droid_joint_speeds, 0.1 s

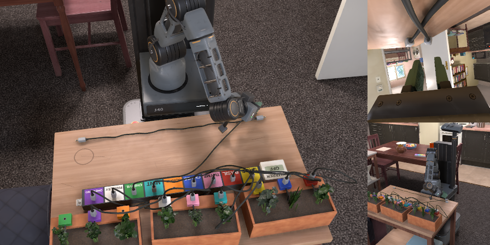R joints -22 20 119 57 75 41, 325 270 822, -51 66 -55, -79 -62 -1, 24. Torso joints 307. Base. Camera 1196 -68 1886, -61 7 -79, 11 99 0

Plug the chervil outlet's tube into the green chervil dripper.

[-0.02, 0.04, 0.13, 0.08, -0.14, -0.14, 0.79, 0.000, 0.000, 0.000, 0.00]
